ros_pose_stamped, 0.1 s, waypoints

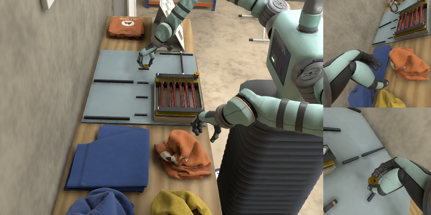R 584 -334 60, 1 0 -100, 97 25 1, 18, tips 12 23 104, 20 54 105, 5 54 105. L 393 325 255, 0 0 -100, -76 65 0, 35, tips 13 -15 105, 20 -62 106, 5 -63 106. Base. Camera 563 979 927, -4 -75 -66, -100 1 5
right_pose: {position: {x: 0.5837, y: -0.3337, z: 0.0600}, orientation: {x: 0.611, y: 0.792, z: 0.003, w: 0.003}}
right_gripper: {position: 0.0177}
right_thumb: {thumb_x: 0.0124, thumb_y: 0.0235, thumb_z: 0.1041}
right_index: {index_x: 0.0196, index_y: 0.0538, index_z: 0.1050}
right_middle: {middle_x: 0.0053, middle_y: 0.0537, middle_z: 0.1047}
left_pose: {position: {x: 0.3928, y: 0.3253, z: 0.2555}, orientation: {x: 0.420, y: -0.907, z: 0.002, w: 0.001}}
left_gripper: {position: 0.0348}
left_thumb: {thumb_x: 0.0129, thumb_y: -0.0155, thumb_z: 0.1046}
left_index: {index_x: 0.0204, index_y: -0.0625, index_z: 0.1055}
left_middle: {middle_x: 0.0051, middle_y: -0.0633, middle_z: 0.1056}
base: {forward: 0.0000, left: 0.0000, turn_left: 0.000}

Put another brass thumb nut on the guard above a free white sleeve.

right_pose: {position: {x: 0.5758, y: -0.3224, z: 0.0856}, orientation: {x: 0.609, y: 0.794, z: -0.002, w: -0.001}}
right_gripper: {position: 0.0035}
right_thumb: {thumb_x: 0.0141, thumb_y: 0.0411, thumb_z: 0.0989}
right_index: {index_x: 0.0182, index_y: 0.0444, index_z: 0.1022}
right_middle: {middle_x: 0.0050, middle_y: 0.0452, middle_z: 0.1011}
left_pose: {position: {x: 0.3926, y: 0.3257, z: 0.2552}, orientation: {x: 0.426, y: -0.905, z: 0.002, w: 0.001}}
left_gripper: {position: 0.0355}
left_thumb: {thumb_x: 0.0130, thumb_y: -0.0151, thumb_z: 0.1046}
left_index: {index_x: 0.0205, index_y: -0.0624, index_z: 0.1055}
left_middle: {middle_x: 0.0060, middle_y: -0.0636, middle_z: 0.1056}
